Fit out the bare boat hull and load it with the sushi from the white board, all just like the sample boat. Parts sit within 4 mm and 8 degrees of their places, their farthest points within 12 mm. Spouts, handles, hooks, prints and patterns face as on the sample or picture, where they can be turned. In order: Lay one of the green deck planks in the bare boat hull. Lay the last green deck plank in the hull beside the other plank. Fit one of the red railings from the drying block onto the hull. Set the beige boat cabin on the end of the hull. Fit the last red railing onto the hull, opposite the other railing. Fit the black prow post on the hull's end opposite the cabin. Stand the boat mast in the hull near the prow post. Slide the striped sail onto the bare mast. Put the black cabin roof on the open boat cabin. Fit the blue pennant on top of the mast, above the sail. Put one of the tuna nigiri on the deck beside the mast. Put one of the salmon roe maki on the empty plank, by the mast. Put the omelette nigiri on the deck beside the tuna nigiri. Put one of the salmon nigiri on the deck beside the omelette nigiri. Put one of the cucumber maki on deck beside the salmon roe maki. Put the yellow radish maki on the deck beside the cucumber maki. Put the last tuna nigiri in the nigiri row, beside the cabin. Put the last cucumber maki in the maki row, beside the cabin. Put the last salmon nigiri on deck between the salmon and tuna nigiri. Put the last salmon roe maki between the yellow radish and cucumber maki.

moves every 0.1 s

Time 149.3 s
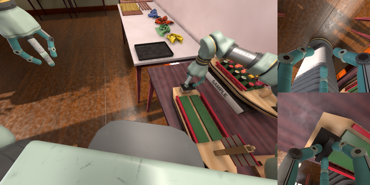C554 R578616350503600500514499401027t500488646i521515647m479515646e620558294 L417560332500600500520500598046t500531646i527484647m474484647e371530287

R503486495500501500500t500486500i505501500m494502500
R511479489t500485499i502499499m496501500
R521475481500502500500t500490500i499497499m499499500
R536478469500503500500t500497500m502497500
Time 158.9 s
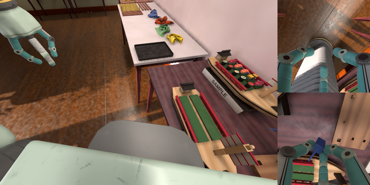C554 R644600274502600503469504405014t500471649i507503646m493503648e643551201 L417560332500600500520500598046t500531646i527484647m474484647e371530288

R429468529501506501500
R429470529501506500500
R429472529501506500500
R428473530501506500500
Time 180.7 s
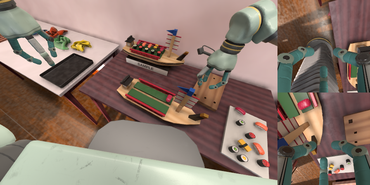C554 R579590328494599487599507511038t500474647i523513647m477514647e631543281 L417560332500600500520500598046t500531646i527484647m474484647e371530287

R568523478502556494500
R564523475501556494500
R560522471500556494500
R556522467499556494500
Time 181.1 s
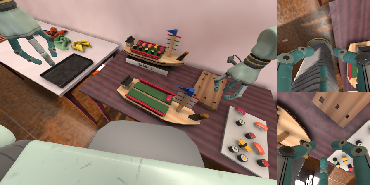C554 R604599320494600493583501444038t500474647i523513647m477514647e641550263 L417560332500600500520500598046t500531646i527484647m474484647e371530287

R552522463498556495500
R547522458497556495500
R544522454496556496500
R540522450496556496500
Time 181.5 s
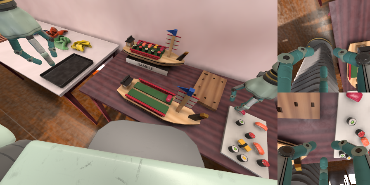C554 R621607308495600493533495406038t500474647i523513647m477514647e646554245 L417560332500600500520500598046t500531646i527484647m474484647e371530287

R537522445495556497500
R534522441495556498500
R532523437495556499500
R528524434495556500500
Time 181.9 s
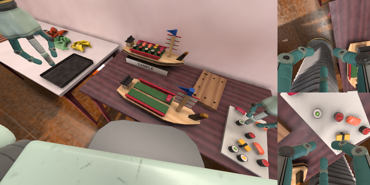C554 R632615289493599491470490405038t500474647i523513647m477514647e647553225 L417560332500600500520500598046t500531646i527484647m474484647e371530287

R526524431495556500500e492490435
R523523431495555501500
R521523433495552502500
R517523441496544502500
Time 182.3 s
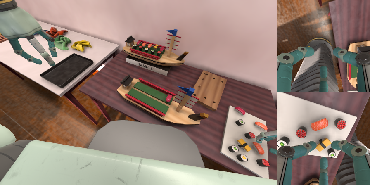C554 R640623268487599492421485441038t500474647i523513647m477514647e643550203 L417560332500600500520500598046t500531646i527484647m474484647e371530288

R513522452497535502500
R508519467498524501500
R505514479499515501500
hold
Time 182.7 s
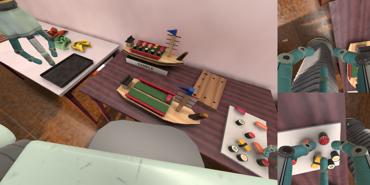C554 R644629255483598494407482469038t500474647i523513647m477514647e640549193 L417560332500600500520500598046t500531646i527484647m474484647e371530288

R501503495500503500500
hold
hold
hold
hold
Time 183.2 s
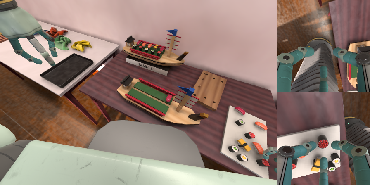C554 R644631254482598495405481473038t500474647i523513647m477514647e639549192 L417560332500600500520500598046t500531646i527484647m474484647e371530288

hold
R499499500
R498499500
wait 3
R499502499
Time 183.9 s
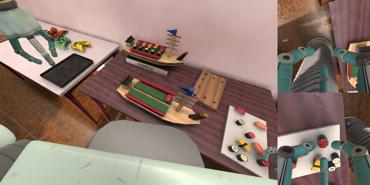C554 R644631254482598495405482473038t500474647i523513647m477514647e639549192 L417560332500600500520500598046t500531646i527484647m474484647e371530288

R499506499
R497511498
R497514498500500501500e502508503
R497517497e502508504
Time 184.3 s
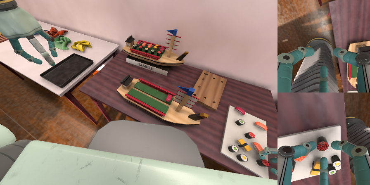C554 R643635253482598495405481473038t500474647i523513647m477514647e640549193 L417560332500600500520500598046t500531646i527484647m474484647e371530288

R498517498
R499515498
R499512499
R499507500
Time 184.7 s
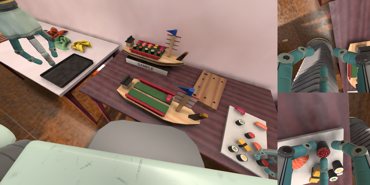C554 R643640253481598495406481473038t500474646i523513647m477514647e640551194 L417560332500600500520500598046t500531646i527484647m474484647e371530288

hold
hold
R500499499
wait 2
Rt500505500i495497500m504497500
hold
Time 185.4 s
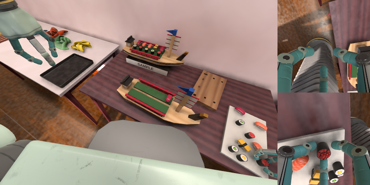C554 R643641253481598495406481473036t500475647i523513647m477513647e640552195 L417560332500600500520500598046t500531646i527484647m474484647e371530288

Rt500505500i495497500m504497500
Rt500505500i495497500m505498500
Rt500505500i495497500m505498500
Rt500501499i497499498m502499499
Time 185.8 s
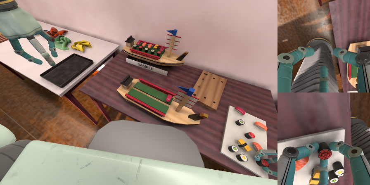C554 R643641253481598495406481473026t500480647i518510648m481511647e640552195 L417560332500600500520500598046t500531646i527484647m474484647e371530288

Rt500503498i494497497m504497497
R499499499
R499495500500499500500i496498498
R498489500
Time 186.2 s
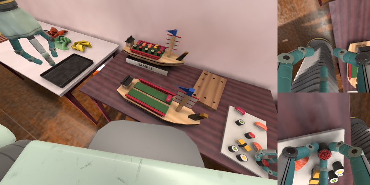C554 R643641253481598495406481473025t500480646i517510647m481510646e640551195 L417560332500600500520500598046t500531646i527484647m474484647e371530288

R493479503500495500500m504499499
R486468507500490500500
R473459516500479500500
R458456525500468500500
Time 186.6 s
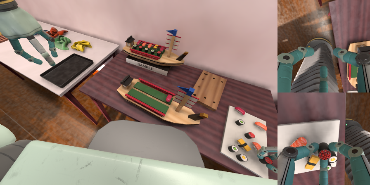C554 R638631257482598492410481460025t500480646i517510647m481511646e640550194 L417560332500600500520500598046t500531646i527484647m474484647e371530288

R445456533500459500500 L499499499
R439457536500455500500
R437458537500453500500
R437458537500453500500
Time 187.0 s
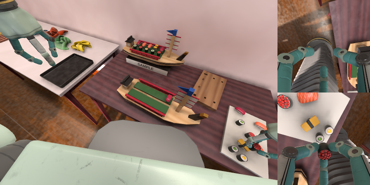C554 R619617268489598485441481421025t500480646i517510646m482511646e645550207 L417560332500600500520500598046t500531646i527484647m474484647e371530288

R437458536500453500500
R437458536500453501500
R437458536500453501500e496506603
R436458536500453501500e486495608 Le501499501
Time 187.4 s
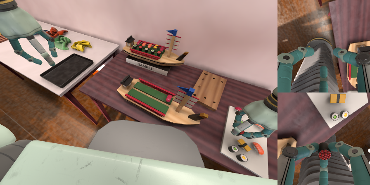C554 R601605279497598481483481403025t500480646i517510646m482511646e647554236 L417560332500600500520500598046t500531646i527484647m474484647e371530287

R437457536500453500500m503497499
R436457535500452500500
R436457534500453500500
R435458533500453500500
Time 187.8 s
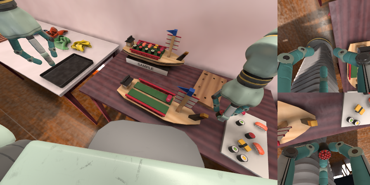C554 R578590292508598483542481411025t500480646i517510646m481510646e638548270 L417560332500600500520500598046t500531646i527484647m474484647e371530287

R434460532500453500500
R432463531500452500500
R430472530500452500500
R429486529500452500500
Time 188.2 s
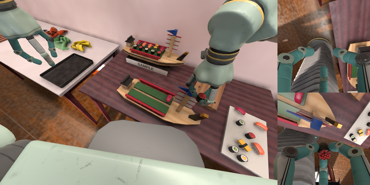C554 R559579302515598488578481440025t500480646i517510646m481510646e617534294 L417560332500600500520500598046t500531646i527484647m473484647e371530287

R431507527500455501500
R437528525500459501500
R452546522500467501500e453524532
R472559519500477501500e473537522
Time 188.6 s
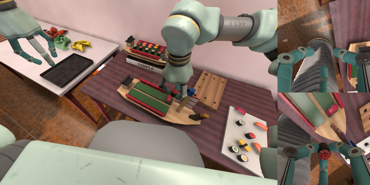C554 R538585311520598496597480483025t500480646i517510646m481510646e597532308 L417560332500600500520500598046t500531646i527484647m474484647e372530287

R491566516501486501500e491547513
R506568513501493501500i497497499m504499499
R511563509
R510555505
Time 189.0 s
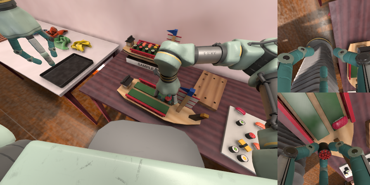C554 R537609317519598499598481496025t500480646i518509647m482510647e595547311 L417560331500600500520500598046t500531646i527484647m474484647e371529287

R505542501
R502530499
R501518499
hold
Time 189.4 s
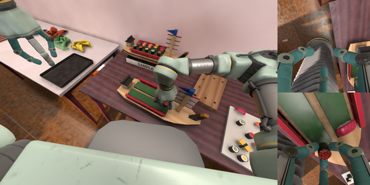C554 R538620317519598499598481496025t500480646i518509647m482511647e596555311 L417560332500600500520500598046t500531646i527484647m474484647e371530287

R501502499
hold
hold
Rm503497498
hold
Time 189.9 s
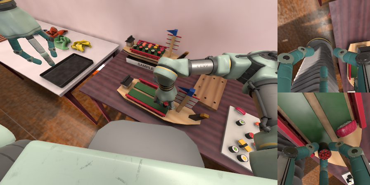C554 R538620317519598499598481496025t500480646i518509647m482510646e596555311 L417560332500600500520500598046t500531646i527484647m474484647e371530287

hold
hold
R502499499
hold
hold
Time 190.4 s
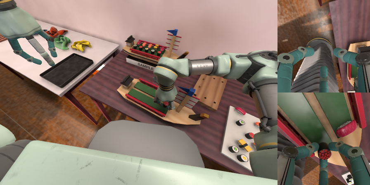C554 R538620317519598499598481496025t500480646i518509647m482510646e596555311 L417560332500600500520500598046t500531646i527484647m474484647e371530287

hold
R501502498
R500506498501499500500t500502499i497499499m502499499
R500512498
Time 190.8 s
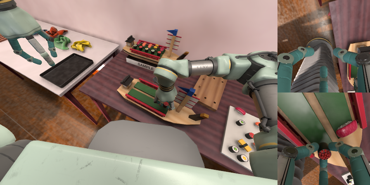C554 R538621317519598500598481496025t500480646i518509647m481510646e596556311 L417560332500600500520500598046t500531646i527484647m474484647e371530287

R500515498502500501500
R500515498i498499499
R500513499
R500510499
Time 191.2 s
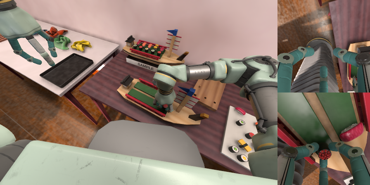C554 R538626317518598501598482495025t500480646i518510647m481510646e596559311 L417560332500600500520500598046t500531646i527484647m474484647e371530287

R501507499
Rt500501500m502499500
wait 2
Rt500502499i498499499
hold
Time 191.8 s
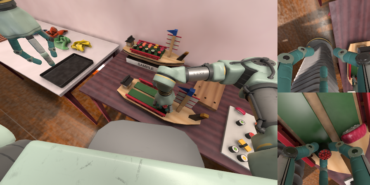C554 R538628317518598501598482495025t500480646i518510647m481510647e596561311 L417560332500600500520500598046t500531646i527484647m474484647e371530287

hold
Rt500501500i499499500m501500500
R501498499t500500501i500499500m501500500
R501497499t500498500i501501500m499501500
R501496499t500497500i502501500m497501500
R500491499t500496500i503502500m496502500
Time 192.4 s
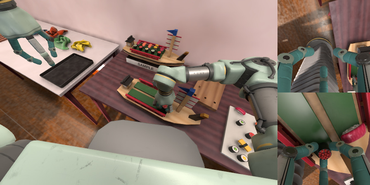C554 R538627317518598501598482495028t500478646i519510647m480511647e596560311 L417560332500600500520500598046t500531646i527484647m474484647e371530287

R500484498t500496500i504503500
R500471499
R499458499t500498500
R496442502m500501500e495464502
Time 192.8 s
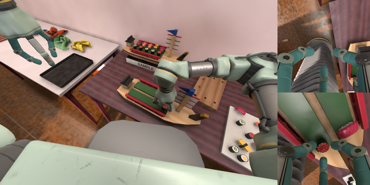C554 R538622317518598501598482495036t500474647i522513647m477512647e596555311 L417560332500600500520500598046t500531646i527484647m474484647e371530287

R492430503
R492423503500501500500
R497421501500503500500
R511426494500506501500
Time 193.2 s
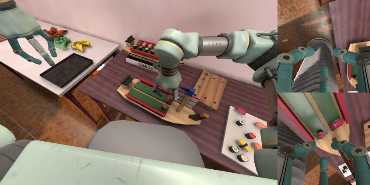C554 R535596318518598501598482494037t500474647i523513647m477513647e594539311 L417560332500600500520500598046t500531646i527484647m474484647e371530287

R527435487500510502500
R547452477500515503500
R561469471500518503500e559492459
R570489467500521503500e568509452
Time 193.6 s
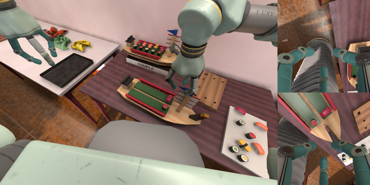C554 R547579313515599499597485480037t500474647i523513647m477513647e607528301 L417560332500600500520500598046t500531646i527484647m474484647e372529287

R572505466500522503500
R570521467500522503500
R567532468501521503500
R564539469501521503500
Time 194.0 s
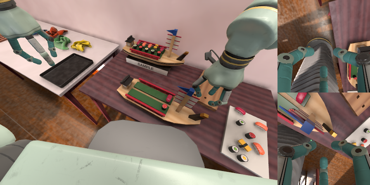C554 R569583303511599496590489457037t500474647i523513647m477513647e628536282 L417560332500600500520500598046t500531646i527484647m474484647e371530287

R563543469501521503500
R562544469501521502500
R562544469502521502500
R562544470502521502500
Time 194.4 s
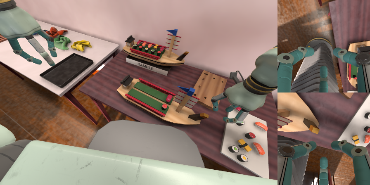C554 R590598293506600495577492437037t500474647i523513647m477513647e643548256 L417560332500600500520500598046t500531646i527484647m474484647e371530287

R563544470502522502500
R563543470502522502500
R562543470503522502500
R560542471503521502500
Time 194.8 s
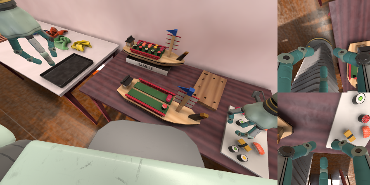C554 R610612284502600497559496420037t500474647i523513647m477513647e647553227 L417560332500600500520500598046t500531646i527484647m474484647e371530287

R557541472503519501500
R548537477502516501500
R538532481502513500500
R525525488502509500500
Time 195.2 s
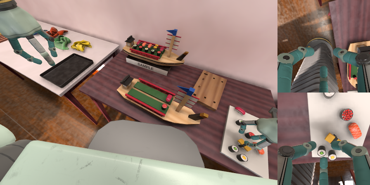C554 R627626276500600499543499409037t500474647i523513647m477513647e645552210 L417560332500600500520500598046t500531646i527484647m474484647e371530288

R515517492
R507509495501503500500
hold
hold
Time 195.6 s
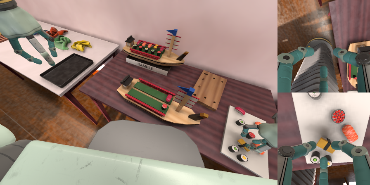C554 R631630274500600500538500408037t500474647i523513647m477513647e645552208 L417560332500600500520500598046t500531646i527484647m474484647e371530287

hold
R499499500
hold
R499501500t500498500i501501500m499501500
R499504499
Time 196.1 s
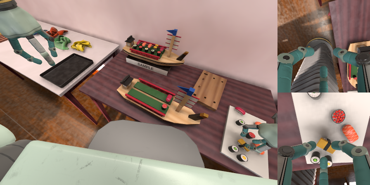C554 R631631274500600500538500407038t500473647i523514647m477514647e645552208 L417560332500600500520500598046t500531646i527484647m474484647e371530287

R499509499500501499500t500499500
R498513499500502499500
R497516499
R498517498
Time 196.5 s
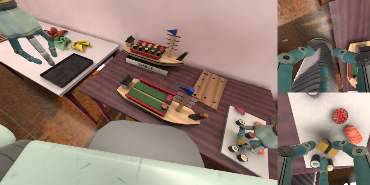C554 R630635274501600500536500407040t500472647i524514647m476514647e645552209 L417560332500600500520500598046t500531646i527484647m474484647e371530287

R499516498
R500513499
R500510499
R499505499
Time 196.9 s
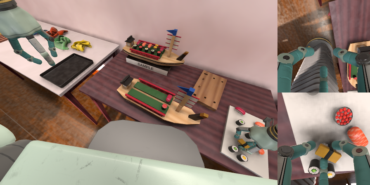C554 R630640274501600500536500407040t500472647i524514647m476514647e646553211 L417560332500600500520500598046t500531646i527484647m474484647e371530287

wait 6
R499499500
hold
hold
hold
Rt500504500i496497500m504497500
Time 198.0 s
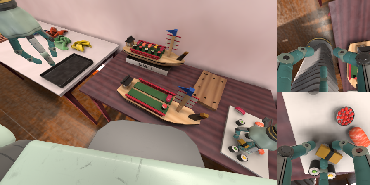C554 R630640274501600500536500407040t500472647i524514647m476514647e646553211 L417560332500600500520500598046t500531646i527484647m474484647e371530287

Rt500505500i495497500m505497500
Rt500505500i495497500m505497500
Rt500505500i495497500m505497500
Rt500505500i497498500m503498500
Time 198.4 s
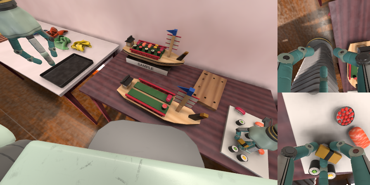C554 R630640274501600500536500407028t500478647i520511648m481511648e646553211 L417560332500600500520500598046t500531646i527484647m474484647e371530287

Rt500505500i499500499m501500499
Rt500503498i494497497m506497497
Ri493496497m507496497
R500498499
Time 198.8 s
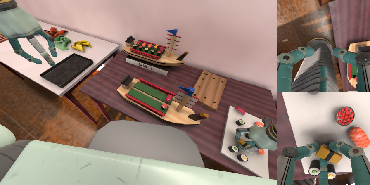C554 R630640274501600500536500407026t500480646i519510647m482510647e646553211 L417560332500600500520500598046t500531646i527484647m474484647e371530287

R499493501i494497498m506497498
R498486504500498500500i495499498m505498498
R494478515500493500500
R490472528500487500500
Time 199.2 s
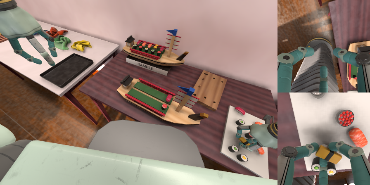C554 R629636277501600500540500408025t500480646i518510647m482510647e646553212 L417560332500600500520500598046t500531646i527484647m474484647e371530288

R484470546500479500500
R479470559499473500500
R474472568500468500500e503506573
R470473570500465500500e498502578
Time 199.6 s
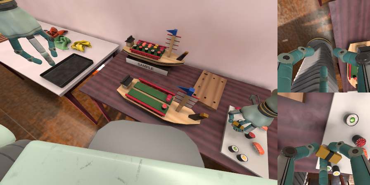C554 R622627296500600500565499424025t500480646i518510646m482510647e647556228 L417560332500600500520500598046t500531646i527484647m474484647e371530287

R466473569500464500500
R463473567500463500500
R458472563500461500500
R453472560500460500500
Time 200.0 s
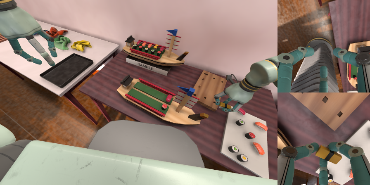C554 R610619318500600499591499458025t500480646i518510646m482510647e644554253 L417560332500600500520500598046t500531646i527484647m474484647e371530287

R446473553500459500500
R440473547501458500500
R434473538501458500500
R430473530501458500500
